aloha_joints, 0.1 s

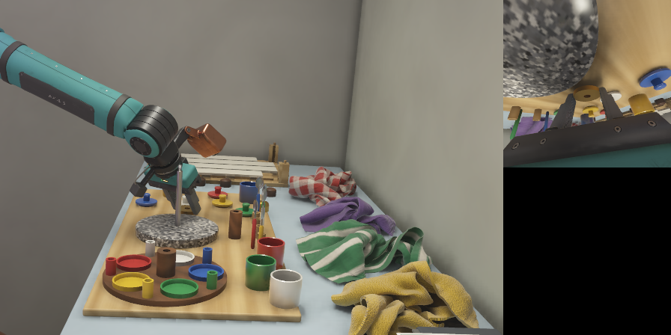R joints 11 -1 112 38 63 -87, 678 0 40, 29 50 -82, -86 50 0, 45. Camera 797 -1296 428, 2 98 -22, 100 0 7
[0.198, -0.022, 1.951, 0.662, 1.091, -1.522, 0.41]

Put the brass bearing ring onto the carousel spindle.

[0.199, -0.029, 1.931, 0.655, 1.114, -1.504, 0.32]
